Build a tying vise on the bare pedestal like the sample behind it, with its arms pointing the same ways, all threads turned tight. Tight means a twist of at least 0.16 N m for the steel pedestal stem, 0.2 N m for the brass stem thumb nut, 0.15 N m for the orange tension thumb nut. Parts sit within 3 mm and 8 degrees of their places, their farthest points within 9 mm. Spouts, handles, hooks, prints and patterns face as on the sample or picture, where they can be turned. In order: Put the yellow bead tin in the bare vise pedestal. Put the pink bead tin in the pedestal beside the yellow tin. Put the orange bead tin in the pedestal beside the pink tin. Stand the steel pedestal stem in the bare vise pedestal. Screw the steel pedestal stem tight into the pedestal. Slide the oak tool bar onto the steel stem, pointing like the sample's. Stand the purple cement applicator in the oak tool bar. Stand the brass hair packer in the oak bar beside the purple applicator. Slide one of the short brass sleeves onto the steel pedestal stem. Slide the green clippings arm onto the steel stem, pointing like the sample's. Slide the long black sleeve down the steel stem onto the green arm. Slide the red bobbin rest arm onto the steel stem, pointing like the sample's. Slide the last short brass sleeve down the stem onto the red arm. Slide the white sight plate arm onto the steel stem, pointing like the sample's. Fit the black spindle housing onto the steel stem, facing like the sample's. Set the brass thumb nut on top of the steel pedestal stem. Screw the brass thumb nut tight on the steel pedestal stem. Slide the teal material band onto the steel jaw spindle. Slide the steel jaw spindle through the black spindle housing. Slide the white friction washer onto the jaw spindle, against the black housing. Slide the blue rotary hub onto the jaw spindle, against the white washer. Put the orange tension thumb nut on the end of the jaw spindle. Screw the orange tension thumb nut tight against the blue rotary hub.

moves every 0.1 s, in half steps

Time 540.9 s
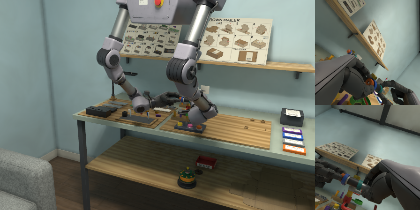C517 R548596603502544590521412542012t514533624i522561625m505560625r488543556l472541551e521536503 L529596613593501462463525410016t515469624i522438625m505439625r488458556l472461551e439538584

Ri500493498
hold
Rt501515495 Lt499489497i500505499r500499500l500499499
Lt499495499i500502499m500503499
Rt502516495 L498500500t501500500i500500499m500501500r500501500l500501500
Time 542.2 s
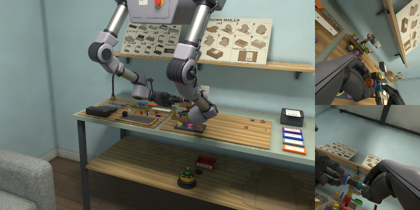C517 R548596603502544590521412542012t515533624i522561625m505560625r488543556l472541551e521536503 L529596613592500460465451420027t515474624i522433625m505433626r488458556l472461552e433530569

L500500502439498528500r500502506l500501505
L500500502433500531500r500502506l500501505
L500502502422500533500r500501506l500501504
L500502502414498538500i500499500r500500504l500500503
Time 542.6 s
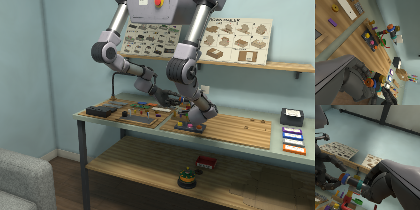C517 R548596603502544590521412543012t515533624i522561625m505560625r488543556l472541551e521536503 L529595613592500461480414454028t515475624i522432625m505432626r489460563l473462557e439530564

L500504502407498541500l500500502
L500504502399500544500r500500501
L500504502395500543500r500500501
L500502500399502544500
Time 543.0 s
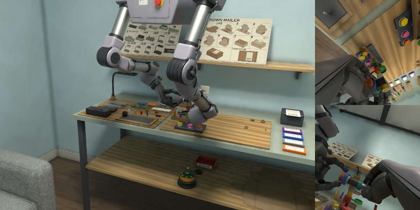C517 R548596603502544590521412542012t515533624i522561625m505560625r488543556l472541551e521536503 L529596614593500462509403521028t515475624i522431626m505432626r489460566l473462559e442536575

L500502500397502544500
L500502502397502544500
L498502500397502542500
L498500500403502539500
